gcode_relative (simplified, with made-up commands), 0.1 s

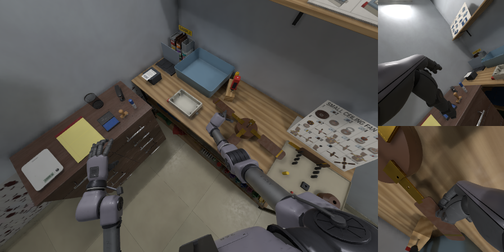R 598 -438 70, 65 -73 -21, -16 14 -98, 0, tips 15 41 124, 21 53 125, 5 52 125, -12 43 56, -28 40 51. L 448 280 328, 70 -12 -71, -70 12 -71, 96, tips 15 12 123, 26 -105 124, 5 -106 125, -16 -106 122, -40 -102 103. Base. Head -18 66. Camera 217 -18 915, 39 -13 -91, -31 -95 0

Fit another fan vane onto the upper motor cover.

T1 G91 G1 X-1.9 Y-0.9 Z-0.1
